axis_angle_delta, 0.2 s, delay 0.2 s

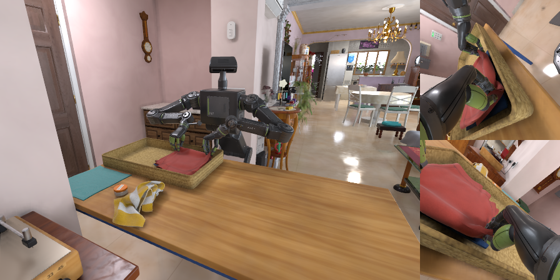R 421 -109 854, 23 0 -97, 97 -1 23, 2, tips 15 31 124, 22 48 125, 2 47 125, -13 47 122, -28 49 109. L 410 98 859, 30 -6 -95, -1 100 -7, 0, tips 17 -31 123, 21 -46 124, 5 -45 125, -12 -47 122, -28 -49 110. Base. Camera 1393 612 1295, -85 -44 -31, -45 89 -1

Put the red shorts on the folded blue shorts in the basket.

right position: 0.0 0.0 0.0; rotation: -0.95 -0.31 0.02 0.5; gripper: 2.0; thumb: -0.1 -0.7 0.1; index: -0.1 1.8 0.1; middle: 0.2 2.2 0.1; ring: 0.0 1.8 0.0; little: 0.0 2.1 0.1
left position: 0.0 0.0 0.0; gripper: 2.0; thumb: -0.2 0.6 0.1; index: -0.1 -2.2 0.2; middle: -0.1 -2.4 0.3; ring: 0.0 -2.1 0.1; little: 0.0 -1.8 0.0
base: 0.0 0.0 0.0
